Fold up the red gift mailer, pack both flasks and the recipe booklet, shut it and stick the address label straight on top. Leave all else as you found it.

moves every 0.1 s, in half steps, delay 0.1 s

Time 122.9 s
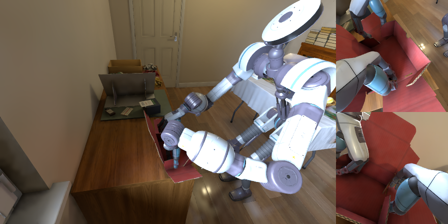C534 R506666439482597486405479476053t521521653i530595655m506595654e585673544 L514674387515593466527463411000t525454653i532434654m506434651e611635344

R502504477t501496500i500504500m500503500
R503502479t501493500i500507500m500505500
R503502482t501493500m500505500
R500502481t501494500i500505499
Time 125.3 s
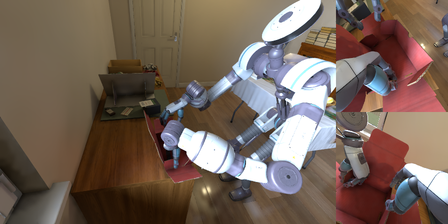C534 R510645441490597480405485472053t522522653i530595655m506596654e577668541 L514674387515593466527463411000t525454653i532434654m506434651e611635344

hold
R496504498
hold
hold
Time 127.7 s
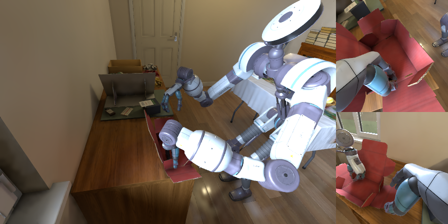C534 R511642472513586451408493463056t522520653i530596655m506596654e594674563 L513674388517592464526461412000t525454652i532435654m506435651e610634345

R468580580456502487500
R474590557457504489500
R484598527459502491500e593546471
R497598495464502492500e581542453
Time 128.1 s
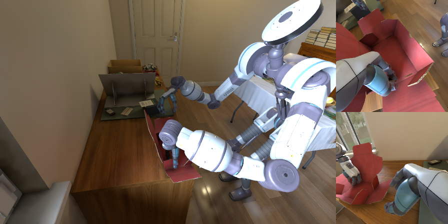C534 R506658484519566428407489466056t522520653i530596655m506596654e613683565 L513674388517592464526461412000t525454652i532435654m506435651e610634345

R505584466471502492500e563534446
R509558447482502495500e542526450
R512532430e522518453
R512500430506500501500e500508467
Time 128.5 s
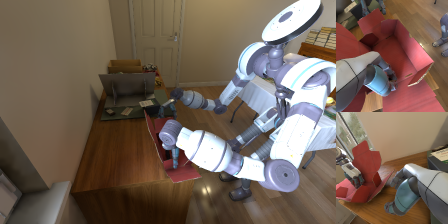C534 R508670474521555419406488468056t522520653i530596655m506596654e623688555 L513674388517592464526461412000t525454652i532435654m506435651e609634345

R511468443523500507500
R506446458535500511500
R504438462538498511500
R504442457536494512500
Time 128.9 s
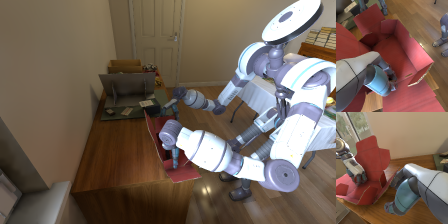C534 R511662465517571431407489466056t522520653i530596655m506596654e614686554 L513674388517592464526461412000t525454652i532435654m506435651e609634345

R504446450537492514500
R505454445539490516500
R505462440537490517500
R506470435536486515500
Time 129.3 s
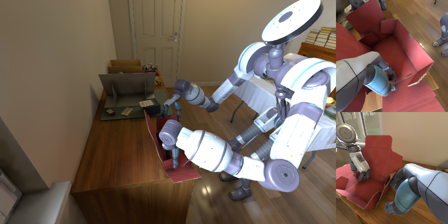C534 R512652455511587453410489457056t522520653i530596655m506596654e597679552 L513674388517592464526461412000t525454652i532435654m506435651e609634345

R504476429537484514500e416460458
R510484434533488519500t500497500i501503499m500503500e436468460
R523492454523500525500t500494500i501507499m500506500
R539498475513514532500t500491500i501513499m500509500
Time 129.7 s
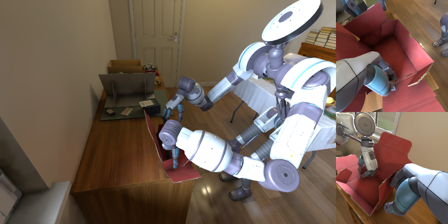C534 R515649444501597474415487449061t522517653i530598654m506599654e585673545 L513674388517592465526461411000t525454652i532435654m506435651e609634345

R549500488505524537500t500489500i501516500m500511500
R547504489501526535500t500499500i501505500m500501500
R532510487497520525500t500499500i501502500m500501500
R517516482496512517500t500498500i501502500m500502500
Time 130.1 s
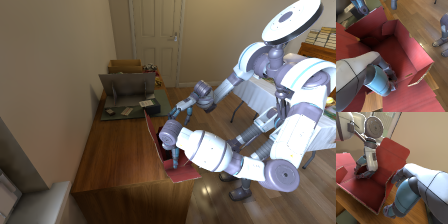C534 R523648442475594478413468463076t522511653i530610654m506605655e595679545 L513674388517592464526461412000t525454652i532435654m506435651e609634345

R510520479496508512500t500493500i501507500m500507500
R509522480494506513500t500498500i501501501m500502500
R505522485494504513500t500497500i500503501m500503500
R502524489495502515500t500495500i500504500m500505500
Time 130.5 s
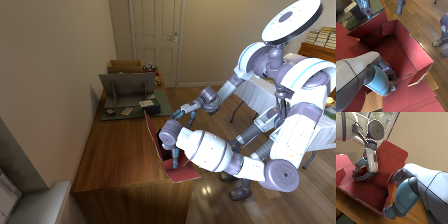C534 R524651439464590476415458469085t522507653i530614654m506610655e603683545 L513674388517592464526461412000t525454652i532435654m506435651e609634345

R502524492494500516500t500491500i500508500m500509500
R500522493494498513500t500498500i501501500m500502500
R496516493497496507500t500499500i501499500m500500499
R491510494499494503500t500501500i501496500m500498500
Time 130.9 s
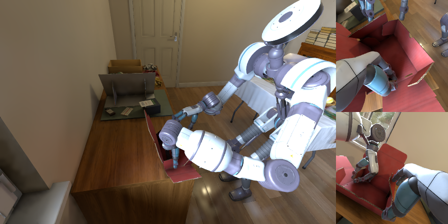C534 R525654438456586473419449470095t522501653i530619654m506615654e609685548 L513674388517592464526461412000t525454652i532435654m506435651e609634345

R491508494500492500500i501496500
R490508495498492501500i501496500
R490510495498492501500
R490510495500492500500t499502501i501497501
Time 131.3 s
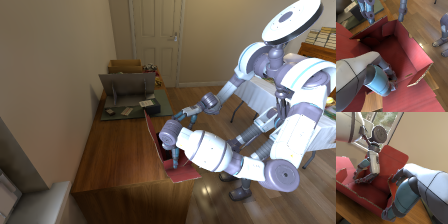C534 R524654437457585470421448467094t522500653i530615654m506614655e608684551 L513674388517592464526461412000t525454652i532435654m506435651e609634345

R490508495500492500500
R488506496500490500500i500495500m500497500
R490508495500490500500t500499500i500493500m500493500e483486525
R488506496500490500500t500498500i500496500m500495500e480486525
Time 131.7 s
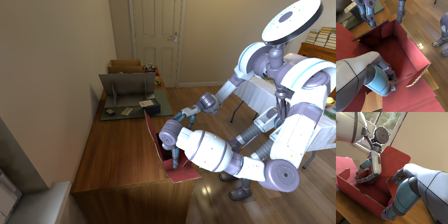C534 R522655436458585468423448462090t521501654i530612654m506612655e605682554 L513674388517592464526461412000t525454652i532435654m506435651e609634345

R490506495500490500500i500494500m500495500
R490508495501488497500t500499500i500495500m500495500
R488508493501488497500t500499500i500495500
R488506493502488499500t500504501i500497501m500499500
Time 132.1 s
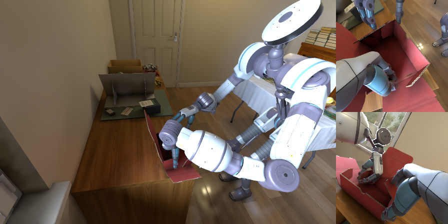C534 R521656435461585465426448457088t521498653i529607654m506605655e601680558 L513674388517592464526461412000t525454652i532435654m506435651e609634345

R490506495502490499500t500517501i500491500m500497499
R491506496501492497500t501529501i500484500m500494499
Rt501530499i500482498m500492498
R493502497500498500500t501527497i500482498m500490499
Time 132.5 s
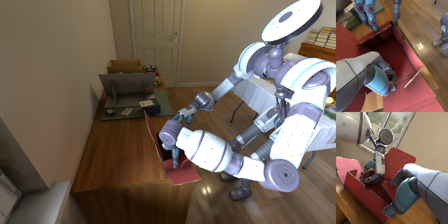C534 R520656435464586463428449453060t522517655i529594655m506599653e599678561 L513674388517592464526461412000t525454652i532435654m506435651e609634345

R495502496t501519496i500487497m500489499
Ri501489499m500487500
Rt499506498i501494500
Rt499500500i501500501m500496501
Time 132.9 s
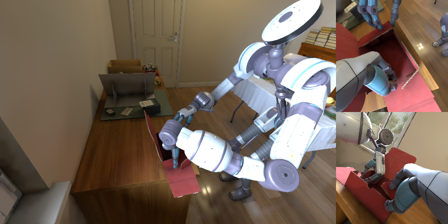C534 R520656435463585463428449452038t523526653i530582653m506585653e599678561 L513674388517592464526461412000t525454652i532435654m506435651e609634345

Rt498498500i500502501m500500501
Ri500503501
Rt499503500i500499501m500497501
Rt499503500
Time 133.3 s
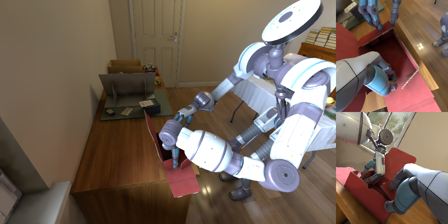C534 R520656435463585463429449452041t523523653i530584654m506585654e599678561 L513674388516592465526461412000t525454652i532435654m506435651e609634345

Rt499502500i500499500m500498500
R493504497502498499500t499499500i500503500m500504500
Rt499494500i500513500m500514500
R493504497501498497500t499490500i500519500m500518500
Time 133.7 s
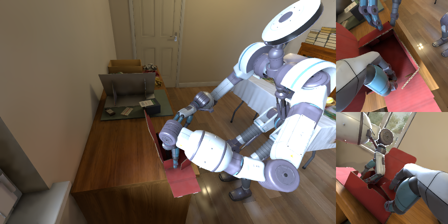C534 R520656435464586463429449452045t523521653i530587655m506588654e598677561 L513674388517592464526461412000t525454652i532435654m506435651e609634345

R496506498502498496500t499490500i500518500m500516500
Rt499492500i500513500
R496506498t499496500i500508500m500504500
R496506498502500496500t499500500
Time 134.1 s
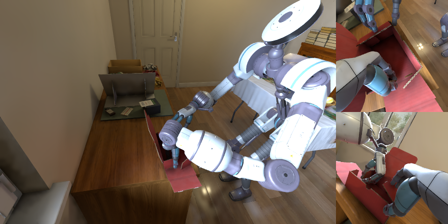C534 R520656435465586463429450451074t521511653i530607655m506603654e597677561 L513674388517592464526461412000t525454652i532435654m506435651e609634345

R494506499504498495500t500501500
R495508496508494490500t500502500i500499500
R493512493513492482500t500504500i500499500m500499500
R493512493515490479500t500507500i500495500m500498500
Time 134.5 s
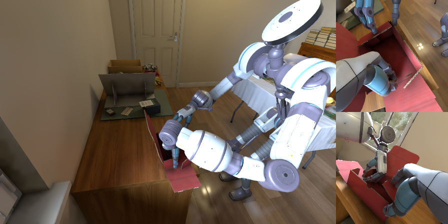C534 R520657434472590467427458446074t521512653i530609654m506603654e592674560 L513674388517592464526461412000t525454652i532435654m506435651e609634345

R495516492515492479500t501510500i500493501m500497500
R496518493514494481500i500495500
R494522494514496481500t500506500m500496500
R494522494513498482500t500503500m500495500
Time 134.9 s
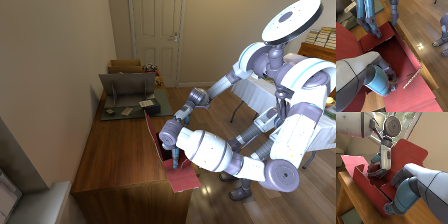C534 R520660434485596475425472440063t522519653i530602655m505603654e584670557 L513674388516592464526461412000t525454652i532435654m506435651e609634345

R495524496513498482500
R494518502509490487500t499498500i500501500m500498500
R491510508506478491500t499497500i500499500
R489506512504472495500t499492500i500503500m500504500
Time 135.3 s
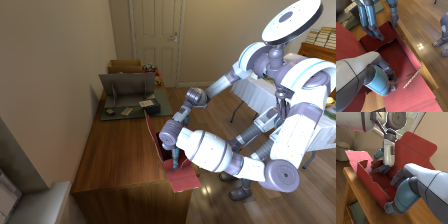C534 R520662435494598480428482433064t522518653i530602655m506601654e580667557 L513674388516592465526461411000t525454652i532435654m506435651e609634345

R486504511504470495500t499489500i500506500m500508500
R485508510502470496500t499486499i500509500m500512500
R484506508502468496500t500496500i501500500m500503501
R481510507501466497500i500499500m500501501
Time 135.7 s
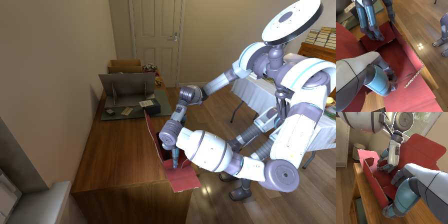C534 R518663437499598482444485418085t521505653i530609655m506612654e575661562 L513674388517592465526461412000t525454652i532435654m506435651e609634345

R477510501499462498500i500499500m500500501
R475514497499460498500t500505500i500498500m500501500
R473512496499460498500i500495500
R472512494497460499500
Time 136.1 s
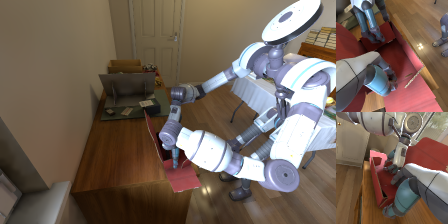C534 R514664437505598483468485406078t521510653i530605655m506612655e570656562 L513674388517592464526461412000t525454652i532435654m506435651e609634345

R474510493497460499500t500504500i500495500
R476512492498458504500t500507500i500493500
R477512491494454509500t500510500i500491500
R482514490493452512500t500510500i500499500
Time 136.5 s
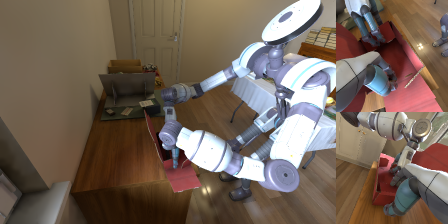C534 R510666436506598481499482402067t521517653i530597655m506612655e564652558 L513674388517592464526461412000t525454652i532435654m506435651e609634345

R480512491493454512500t500498500i500499500
R487510494496470509500t500501500i500497500m500498500
R492506495499488503500
Rt500504500i500495500m500497500
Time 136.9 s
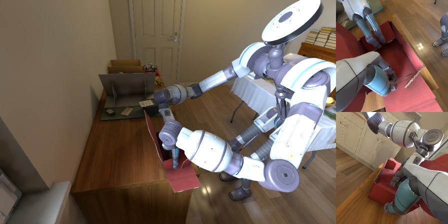C534 R508667434505598479522479405063t521520653i530596655m506610655e561650554 L513674388517592465526461412000t525454652i532435654m506435651e609634345

Rt500504499i500495499m500496499
R496506500500500500500i500495499
Rt500503499i500494499m500497500
Rt500502500m500498501
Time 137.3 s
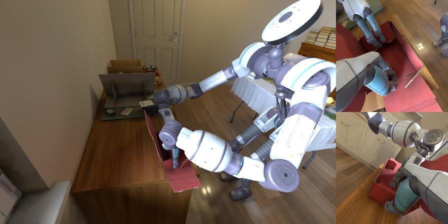C534 R508667434505598479522479405055t522524653i530594654m506606654e561650554 L513674388517592465526461412000t525454652i532435654m506435651e609634345

Ri500495500m500498500
Rt500502500i500495500m500498500
Rt500502500i500495500m500498500
Rt500503500i500495499
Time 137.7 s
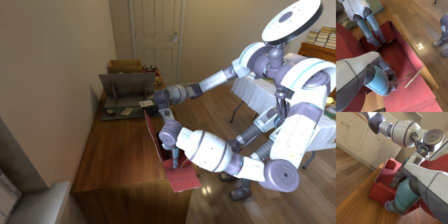C534 R508667434505598479522479405052t522525653i530592655m506604654e561650554 L513674388517592465526461412000t525454652i532435654m506435651e609634345

Ri500495499m500498500
hold
Rt500501500i500499500m499500500
Rt500499500i500501500m500501500
Ri500502500m500502500
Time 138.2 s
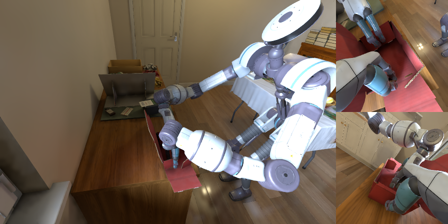C534 R508667435505598479522479405050t522526653i530591654m506602654e561650554 L513674388517592465526461412000t525454652i532435654m506435651e609634345

Rt500498500i500502500m501503500
Rt500498500i500502500
Rt500496500i500503500m500504500
Rt500492500i500508500m500505500
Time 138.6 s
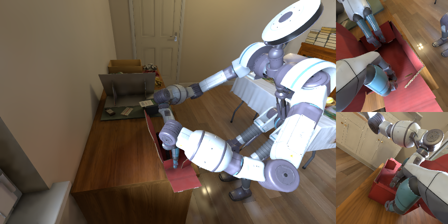C534 R508667435505598479522479405055t521524653i530594654m507605654e561650554 L513674388517592464526461412000t525454652i532435654m506435651e609634345

Rt500492500i500511500m499503500
Rt500493500i500510500
Rt500502500i499502500m499498500
Rt500506500i499500500m500495500
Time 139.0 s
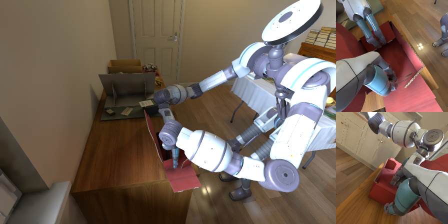C534 R508667435505598479522479405071t521516653i530605654m506609654e561650554 L513674388517592464526461412000t525454652i532435654m506435651e609634345

Rt500509500i500499500m500492500
Rt500504500m500490500
Rt500502500m500501500
Rt500501500
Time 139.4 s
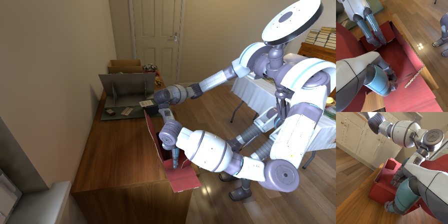C534 R508667434505598479522479405060t521523653i530605654m506602655e561650554 L513674388517592465526461412000t525454652i532435654m506435651e609634345

hold
Rt500502500
hold
Rt500502500
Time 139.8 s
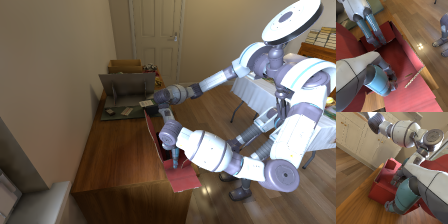C534 R508667435505598479522479405060t522525653i530605654m506606654e561650554 L513674388517592464526461412000t525454652i532435654m506435651e609634345

Rt500502500
hold
Ri500496500m500498500
Rt500502500i500495501
Rt500503499i500495500
Rt500504499m500498500
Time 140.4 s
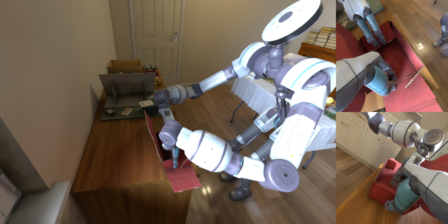C534 R508667435505598479522479405057t522526653i530603655m506605654e561650554 L513674388517592465526461412000t525454652i532435654m506435651e609634345

hold
Rm500498500
Ri500497500
R496508500t500504500
